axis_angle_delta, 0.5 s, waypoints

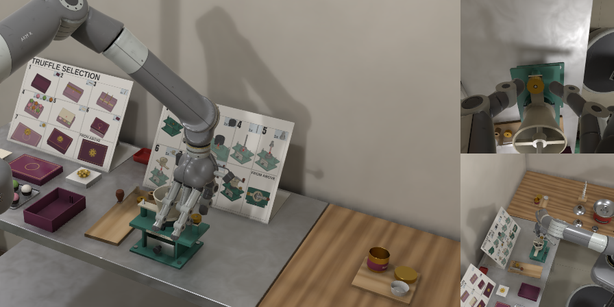R 656 -82 137, 0 0 -100, -99 -12 0, 37, tips 0 -32 176, 30 124 157, 0 29 178, -30 121 160. Base. Camera -401 -1051 1084, 68 56 -47, 66 -75 6

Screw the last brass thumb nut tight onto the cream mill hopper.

position: 0.1 1.9 4.6; rotation: 0.00 -0.02 1.00 9.4; gripper: 5.0; thumb: 0.0 -1.0 0.0; index: 0.0 0.0 0.0; middle: 0.0 1.0 0.0; ring: 0.0 0.4 -0.4
base: 0.0 0.0 0.0
